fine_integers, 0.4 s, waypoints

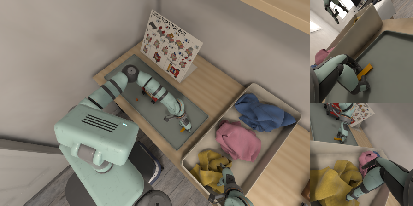R 392 -363 134, 0 0 -100, 88 48 0, 53, tips 13 -5 105, 13 84 105, 5 36 62. L 474 -98 1, 0 -3 -100, -6 100 -3, 5, tips 15 -26 90, 15 -50 91, 5 -36 54. Base. Camera 227 -146 897, 24 31 -92, 72 -69 -4
39208,-36272,13395,-16042,-26967,-32,5300,1291,-532,10477,1263,8420,10540,522,3636,6207,47363,-9790,110,-927,31398,-471,480,1452,-2570,9003,1517,-4983,9133,542,-3637,5371,0,0,0

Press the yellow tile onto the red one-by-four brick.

39934,-32223,14966,-14469,-27816,-29,5273,1303,-458,10533,1266,8420,10558,523,3637,6218,47346,-9565,2226,-933,31397,-473,0,1543,-3248,8772,1702,-4345,8761,542,-3738,5279,0,3,1
